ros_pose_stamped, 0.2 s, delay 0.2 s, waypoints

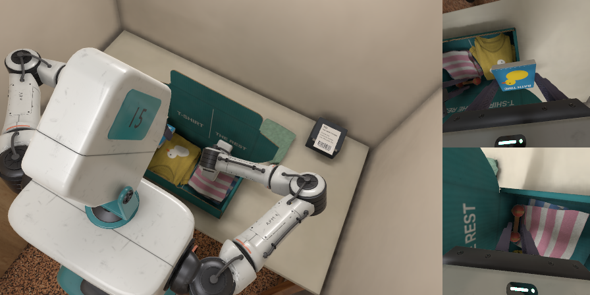R 484 -79 52, 47 0 -88, -88 1 -47, 24. L 420 160 157, 31 0 -95, 1 100 0, 99. Base. Camera -55 -230 1179, 46 14 -88, 48 -87 11
right_pose: {position: {x: 0.4839, y: -0.0785, z: 0.0517}, orientation: {x: -0.685, y: 0.688, z: -0.170, w: 0.170}}
right_gripper: {position: 0.0236}
left_pose: {position: {x: 0.4200, y: 0.1601, z: 0.1568}, orientation: {x: 0.003, y: 0.988, z: 0.000, w: 0.157}}
left_gripper: {position: 0.0994}
base: {forward: 0.0000, left: 0.0000, turn_left: 0.000}

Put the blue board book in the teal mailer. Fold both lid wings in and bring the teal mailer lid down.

right_pose: {position: {x: 0.4595, y: -0.0844, z: 0.1119}, orientation: {x: -0.684, y: 0.688, z: -0.171, w: 0.171}}
left_pose: {position: {x: 0.4190, y: 0.1511, z: 0.1564}, orientation: {x: 0.002, y: 0.988, z: -0.004, w: 0.155}}
left_gripper: {position: 0.0935}
base: {forward: -0.0002, left: 0.0000, turn_left: 0.000}
